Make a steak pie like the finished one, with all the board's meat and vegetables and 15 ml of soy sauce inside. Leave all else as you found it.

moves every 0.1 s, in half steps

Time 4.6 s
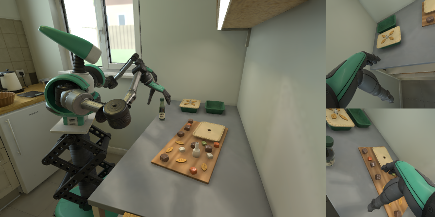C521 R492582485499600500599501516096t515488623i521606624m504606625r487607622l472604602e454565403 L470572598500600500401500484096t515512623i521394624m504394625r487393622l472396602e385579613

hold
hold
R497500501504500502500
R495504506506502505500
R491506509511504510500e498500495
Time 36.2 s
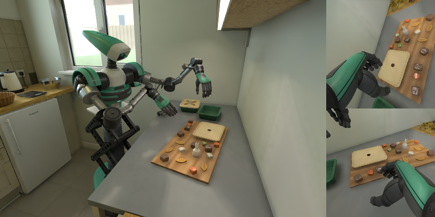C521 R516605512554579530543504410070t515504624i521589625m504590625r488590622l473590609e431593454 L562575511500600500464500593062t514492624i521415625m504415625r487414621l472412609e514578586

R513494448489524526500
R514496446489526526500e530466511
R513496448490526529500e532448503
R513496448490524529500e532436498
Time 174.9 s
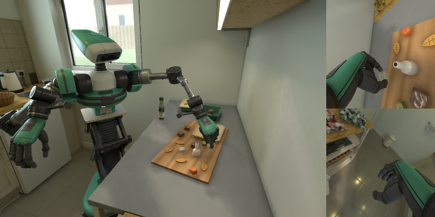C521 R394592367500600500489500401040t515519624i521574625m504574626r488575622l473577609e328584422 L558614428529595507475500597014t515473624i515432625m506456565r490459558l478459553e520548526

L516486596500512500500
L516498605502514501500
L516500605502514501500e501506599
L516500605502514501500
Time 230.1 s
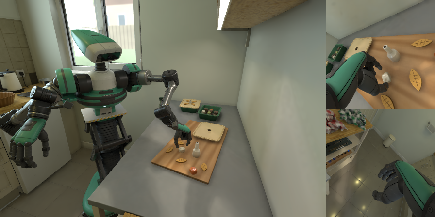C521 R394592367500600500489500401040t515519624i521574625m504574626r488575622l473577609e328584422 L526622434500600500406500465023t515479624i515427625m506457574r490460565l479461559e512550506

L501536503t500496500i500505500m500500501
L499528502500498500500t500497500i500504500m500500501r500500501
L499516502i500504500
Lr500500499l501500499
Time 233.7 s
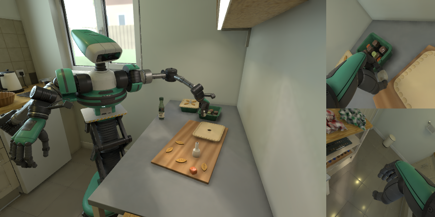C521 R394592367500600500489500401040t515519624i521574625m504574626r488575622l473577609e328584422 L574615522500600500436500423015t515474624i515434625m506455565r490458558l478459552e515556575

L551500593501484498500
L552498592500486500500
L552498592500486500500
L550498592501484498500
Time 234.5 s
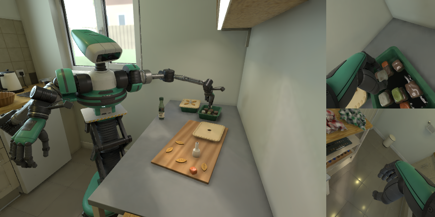C521 R394592367500600500489500401040t515519624i521574625m504574626r488575622l473577609e328584422 L596615562500600500455500411015t515474624i515434625m506455565r490458558l478459552e511558583

L524498541501494498500
L512498520501496498500
hold
L500500500
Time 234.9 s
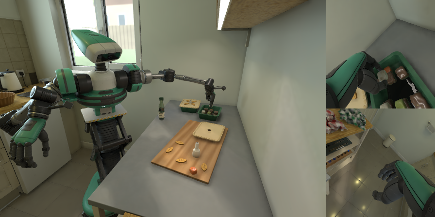C521 R394592367500600500489500401040t515519624i521574625m504574626r488575622l473577609e328584422 L598614565500600500457500410015t515474624i515434625m506455565r490458558l478459552e511558582

hold
L500502500
L500518500
L500534500
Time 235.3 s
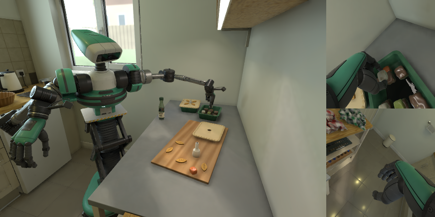C521 R394592367500600500489500401040t515519624i521574625m504574626r488575622l473577609e328584422 L598617566500600500457500410015t515474624i515434625m506455565r490458558l478459552e511558582

L500536500
L500528500t500495499i501505499
L500514500t500498500i500502500
Lt500501500i500499500
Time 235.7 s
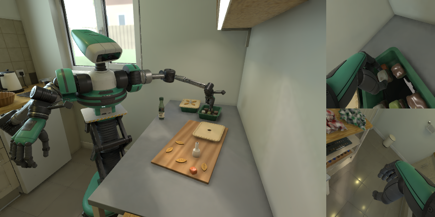C521 R394592367500600500489500401040t515519624i521574625m504574626r488575622l473577609e328584422 L598622566500600500457500410015t515474624i515433626m506455565r490458558l478459552e512558581

Lt500501500i500499500
Lt500502500i500498500
L500500500t500502500i500498500
Lt500502500i500498500
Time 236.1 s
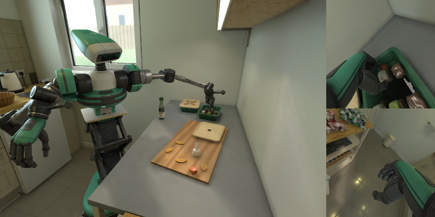C521 R394592367500600500489500401040t515519624i521574625m504574626r488575622l473577609e328584422 L598622566500600500457500410019t515477624i515431626m506455565r490458558l478459552e512558581

Li500498500m500501503r500500502l500500502
Li500498500m500501505l501502503
Lm500500506r500501506l501502503
Lm500500506l500501502
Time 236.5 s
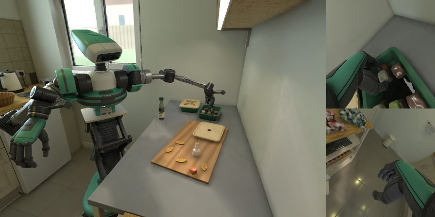C521 R394592367500600500489500401040t515519624i521574625m504574626r488575622l473577609e328584422 L598622566500600500457500410020t515477624i515428626m506456570r490459562l479461555e512558581

Lm500500502r500501505l500500502
Lm500500502l500500502
Lm500500502
Ll500500502
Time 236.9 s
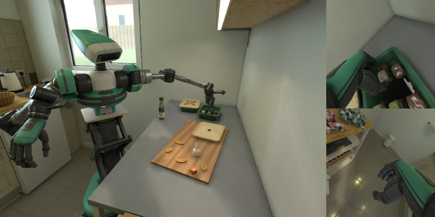C521 R394592367500600500489500401040t515519624i521574625m504574626r488575622l473577609e328584422 L598622566500600500457500410020t515478624i515428626m507456573r490460565l479461557e512558581

L500496500
L500476500l500500502
L498452499t500503501i500497500
L497436496500502500500t500504501
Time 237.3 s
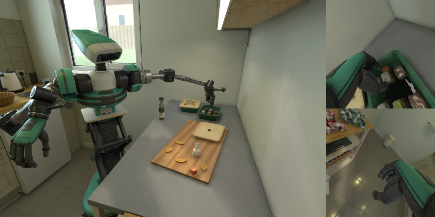C521 R394592367500600500489500401040t515519624i521574625m504574626r488575622l473577609e328584422 L598615565500600500457500410023t515479624i515427626m506456574r490460566l479461559e511558582

L496432489500504500500t500504500i500497500
L489438470500512500500
L481450445500522500500
L473472426500530500500
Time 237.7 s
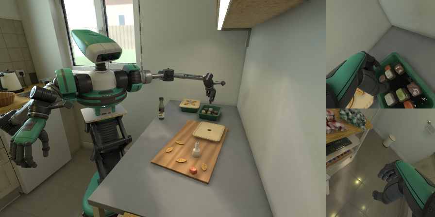C521 R394592367500600500489500401040t515519624i521574625m504574626r488575622l473577609e328584422 L595603557501600500446500416027t514482624i515425626m506456574r490460566l479461560e510558584

L466490413500534500500
L464500408501536503500
L464504408499536502500
L464504408499536502500
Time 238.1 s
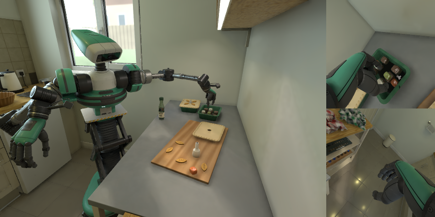C521 R394592367500600500489500401040t515519624i521574625m504574626r488575622l473577609e328584422 L587603537500600500426500433027t514482624i515425626m506456574r490460566l479461560e510557584

L466502409500536500500
L466502409500536500500
L464504408499536502500
L463504405499536502500
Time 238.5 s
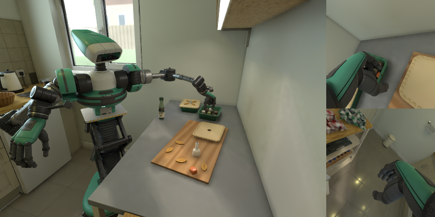C521 R394592367500600500489500401040t515519624i521574625m504574626r488575622l473577609e328584422 L580604516500600501410500456027t514482624i515425626m506456574r490460566l479461560e513556580

L463502405497538501500
L463502405497536501500
L464502403500536500500
L464502403500536500500e520486456
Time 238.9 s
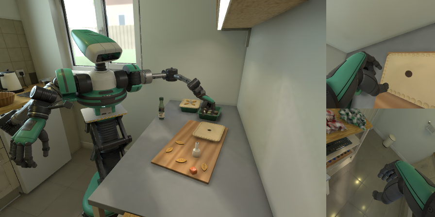C521 R394592367500600500489500401040t515519624i521574625m504574626r488575622l473577609e328584422 L572605495500600501402500482027t514482624i515425626m506456574r490460566l479461560e516555572

L463502405500536500500e518484455
L463502405497534501500e516486450
L463504405497534501500e516488447
L466500404498534499500
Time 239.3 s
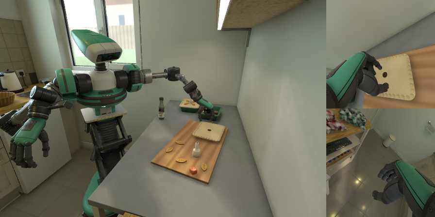C521 R394592367500600500489500401040t515519624i521574625m504574626r488575622l473577609e328584422 L564605474500600500400500509027t514482624i515425626m506456574r490460566l479461560e520552561

L465502406500532500500
L463504405500532500500
L463502405497532501500
L463502405497532501500
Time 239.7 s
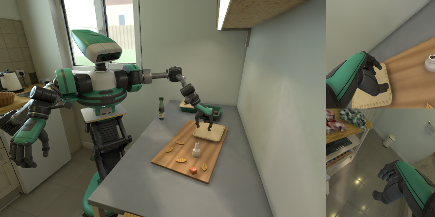C521 R394592367500600500489500401040t515519624i521574625m504574626r488575622l473577609e328584422 L556606453500600500405500533027t514482624i515425626m506456574r490460566l479461560e522550548

L463502405500532500500e499492430
L464502403498530499500e495488430
L464502403498530499500
L463502405498530499500
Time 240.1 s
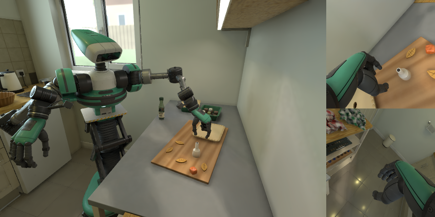C521 R394592367500600500489500401040t515519624i521574625m504574626r488575622l473577609e328584422 L548607431500600501416500554027t514482624i515425626m506456574r490460566l479461560e521548532

L463502405498530499500
L464502403497530501500
L465506406500532500500
L467512411498534499500e471510429
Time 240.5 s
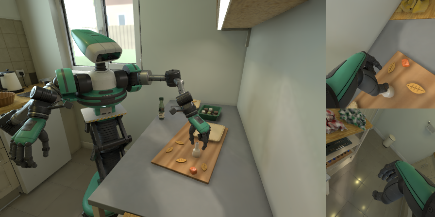C521 R394592367500600500489500401040t515519624i521574625m504574626r488575622l473577609e328584422 L540608411500600501431499572027t514482624i515425626m506456574r490460566l479461560e516550515

L470518418498536499500
L476522432498534499500
L480526447497530501500
L487524464497524501500
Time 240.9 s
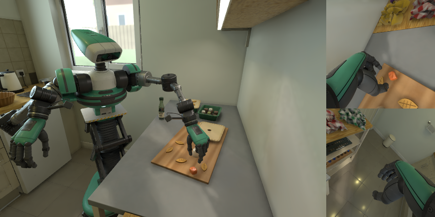C521 R394592367500600500489500401040t515519624i521574625m504574626r488575622l473577609e328584422 L534613397500600501451499587027t514482624i515425626m506456574r490460566l479461560e509555502

L493518478498516499500
L498508490498508499500
hold
hold
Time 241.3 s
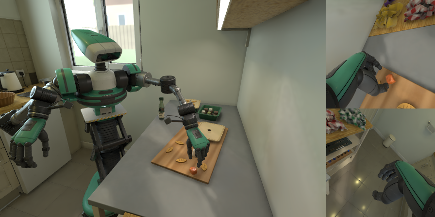C521 R394592367500600500489500401040t515519624i521574625m504574626r488575622l473577609e328584422 L534615394500600500456500590027t514482624i515425626m506456574r490460566l479461560e507557499

hold
hold
L500514500500506500500t501498500i500502500
L500530500500510500500t501496500i500503500
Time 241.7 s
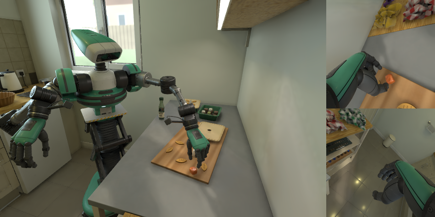C521 R394592367500600500489500401040t515519624i521574625m504574626r488575622l473577609e328584422 L534617394500600500458500591025t515481624i515425626m506456574r490460566l479461560e507558499

L499540502500510500500i500504500
L497542501500506500500t500494499i500506499m500500497r500499498l500500498
L500538500t500497500i500505500m500500501r500500501l501500500
L500528500500502500500t500497500i500505500m500500501
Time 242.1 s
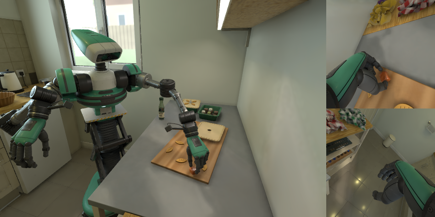C521 R394592367500600500489500401040t515519624i521574625m504574626r488575622l473577609e328584422 L534625394500600500462500592017t515476624i515431625m507456573r491460565l479461559e506563499

L500516500t500498500l500500501
L500504500t500497501i500503500
Lt500501500
Lt500497500i500506499m500500499r499500499l500500499
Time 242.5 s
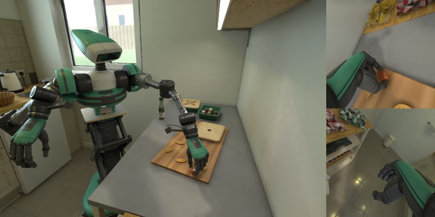C521 R394592367500600500489500401040t515519624i521574625m504574626r488575622l473577609e328584422 L534627394500600500462500593015t515475624i515433626m507456574r491460566l479461560e506564498

Lt500494498i501508498m500500497r500500497l501500497
hold
Lt501492498i501507498m500500497r500500497
Lm500500497r500500497l500500498
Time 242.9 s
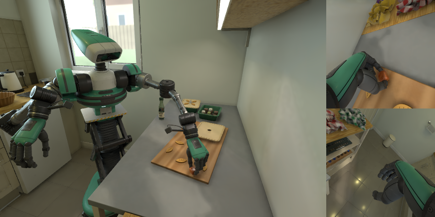C521 R394592367500600500489500401040t515519624i521574625m504574626r488575622l473577609e328584422 L534627394500600500462500593014t515474624i515436625m507456571r490460563l479461557e506564498

Lm500500497l500500498
Lm500500497r500500497l500500498
L499494502t500493499m500500497r500500497l500499498
L499476502
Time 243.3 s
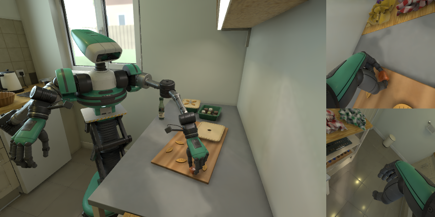C521 R394592367500600500489500401040t515519624i521574625m504574626r488575622l473577609e328584422 L533626395500600500462500593014t515474624i515436625m507456567r490460560l479460554e506564498

L500452500m500500497r500499498l500499498e507472504
L502434501
L502428505
L506430519500496500500r499499499l500499499
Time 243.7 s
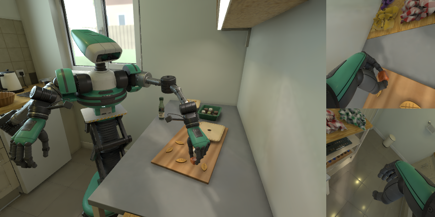C521 R394592367500600500489500401040t515519624i521574625m504574626r488575622l473577609e328584422 L534612395500600500462500592014t515474624i515436625m507456565r491459558l479459552e508557500

L513436536500494500500
L523452561500490500500
L530470582502488501500e541474579
L533488593502486501500e537482591
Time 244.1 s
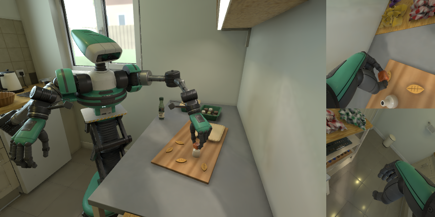C521 R394592367500600500489500401040t515519624i521574625m504574626r488575622l473577609e328584422 L539603410500600500454500589014t515474624i515436625m507456565r490459557l478458552e516551513

L535500599502486501500e532492592
L537504599502486501500e525498593
L535504599502484501500e517498590
L535502599502484501500
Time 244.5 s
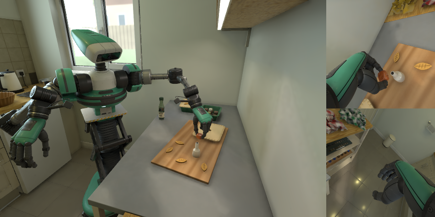C521 R394592367500600500489500401040t515519624i521574625m504574626r488575622l473577609e328584422 L547604431500600500444500583014t515474624i515436625m507456565r490459557l478458552e521550533

L535504599502486501500
L536502597500486500500
L536502597500486500500
L535502599502486501500
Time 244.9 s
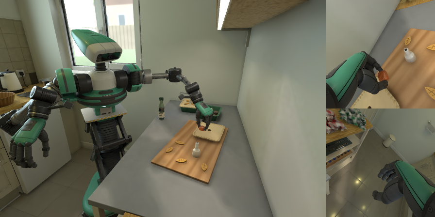C521 R394592367500600500489500401040t515519624i521574625m504574626r488575622l473577609e328584422 L555604453501600500436501577014t515474624i515436625m507456565r490459557l478458552e522552553

L535504599502486501500
L536504597502486501500
L536502597500488500500
L536502597500488500500
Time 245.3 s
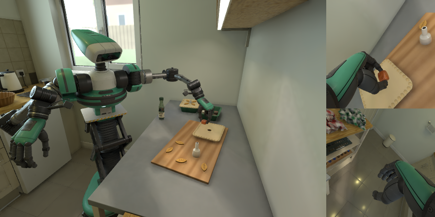C521 R394592367500600500489500401040t515519624i521574625m504574626r488575622l473577609e328584422 L563605474500600500428501570014t515474624i515436625m507456565r490459557l478458552e517555570

L536502597502488501500
L533502598502486501500
L533502598500486500500
L536502597500488500500e465514552
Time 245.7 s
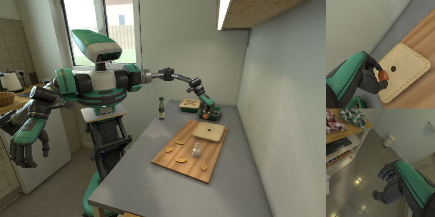C521 R394592367500600500489500401040t515519624i521574625m504574626r488575622l473577609e328584422 L570606496500600500422500562014t515474624i515436625m507456565r490459557l478458552e510556584

Re501506498 L536502597500488500500e466518545
L536504597500488500500e467514544
L536502597500488500500e469508538
L535508599502488501500e470510532
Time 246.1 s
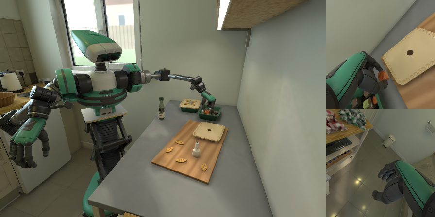C521 R394592367500600500489500401040t515519624i521574625m504574626r488575622l473577609e328584422 L578607517500600500416500555014t515474624i515436625m507456565r490459557l478458552e503559593

L534512596502486501500e472512528
L533520589500486500500
L530526578501486498500
L521528560501488498500
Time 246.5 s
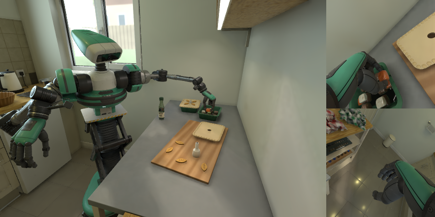C521 R394592367500600500489500401040t515519624i521574625m504574626r488575622l473577609e328584422 L585612535500600500411500546014t515474624i515436625m507456565r490459557l478458552e497561599

L514524539500492500500
L506514519
hold
L500500500
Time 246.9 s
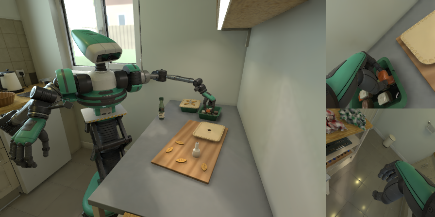C521 R394592367500600500489500401040t515519624i521574625m504574626r488575622l473577609e328584422 L586614539500600500410500544014t515474624i515436625m507456565r490459557l478458552e496561599

hold
L500500500
L497512501
L496526500
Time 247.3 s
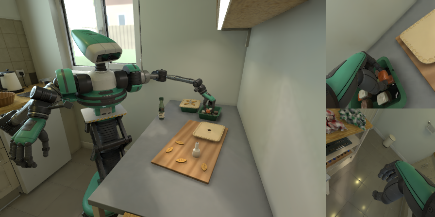C521 R394592367500600500489500401040t515519624i521574625m504574626r488575622l473577609e328584422 L586616539500600500410500544014t515474624i515436625m507456565r490459557l478458552e496561599

L496532500
L498530499t502492499m500499500r500499500
L499524502500498500500
L499518502t501494499i500505499
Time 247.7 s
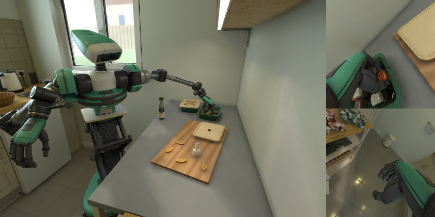C521 R394592367500600500489500401040t515519624i521574625m504574626r488575622l473577609e328584422 L586622539500600500410500543014t516474625i515435625m507455565r490458557l478458552e496561599

L500510500t499498500i500502500m500501500
Lt499501500i500499500m500501500r500501500
Lt499502500
Lt500502500i501498500
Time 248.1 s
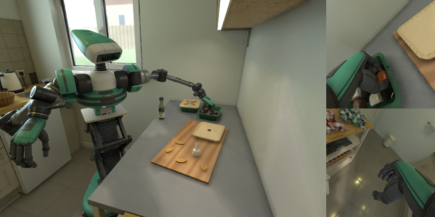C521 R394592367500600500489500401040t515519624i521574625m504574626r488575622l473577609e328584422 L586623539500600500410500543016t515476625i515434625m507456565r490459557l478458552e497561599

Lt500503500i500498500
Li500498500
Lt500501500i500497500m500500504r500500503l501502502
Li500497500m500500506r500501504l501502503
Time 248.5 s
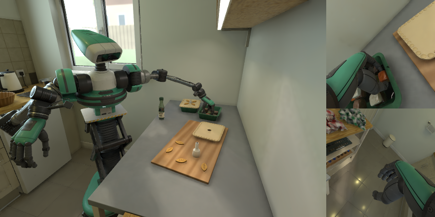C521 R394592367500600500489500401040t515519624i521574625m504574626r488575622l473577609e328584422 L586623539500600500410500543019t515478625i515431625m507456566r490459559l479460553e497561599

Lm499500506l501503504
Lm499500506l500501505
Lm500500502r500500502l500500504
Lm500500502r500500502
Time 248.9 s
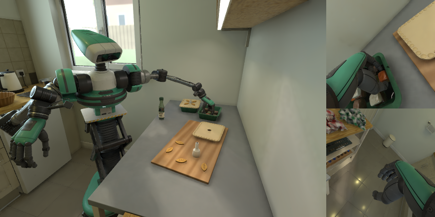C521 R394592367500600500489500401040t515519624i521574625m504574626r488575622l473577609e328584422 L586623539500600500410500543020t515478625i515429625m506456572r490460562l479461558e496561599

Lm500500502r500500502
Lr500500502l500500501
L500496500r500500502
L500484500r500500502e497508505
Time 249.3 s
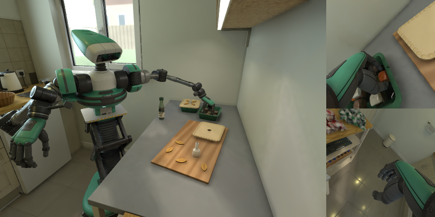C521 R394592367500600500489500401040t515519624i521574625m504574626r488575622l473577609e328584422 L586622539500600500410500543020t515478625i515429625m506457574r490460565l478461559e496561599

L498472499
L497470501
L499474502
L500484500
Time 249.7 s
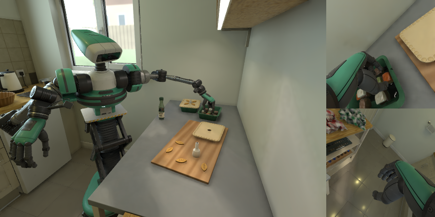C521 R394592367500600500489500401040t515519624i521574625m504574626r488575622l473577609e328584422 L585617539500600500410500543020t515478625i515429625m506457574r490460566l478461559e496562600

hold
hold
hold
Lt500501500i500498500m500500501
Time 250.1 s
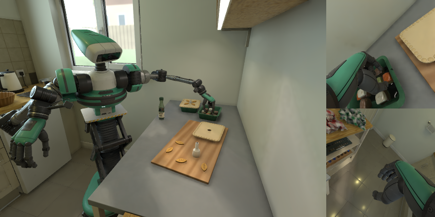C521 R394592367500600500489500401040t515519624i521574625m504574626r488575622l473577609e328584422 L585616539500600500410500543020t515478625i515429625m506457574r490460566l478461559e496562600

Lt500508501i501490502m499499509
Lt500520501i502481501m498486534
Lt500528499i505472499m498463547
Lt500527497i507476497m499442539
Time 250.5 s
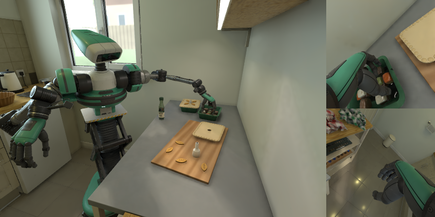C521 R394592367500600500489500401040t515519624i521574625m504574626r488575622l473577609e328584422 L585616539500600500410500543065t515500625i519405626m504436616r490460566l478461559e496562600

Lm502455518
Li504493498m502470503
Lm502488500
Li501499500
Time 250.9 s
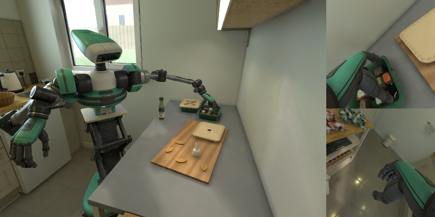C521 R394592367500600500489500401040t515519624i521574625m504574626r488575622l473577609e328584422 L585616539500600500410500543096t515512623i524394624m506395626r490460566l478461559e496562600

hold
hold
L499476497t500490502i500509502m500504500
L496454489t500484502i500515502m500510500
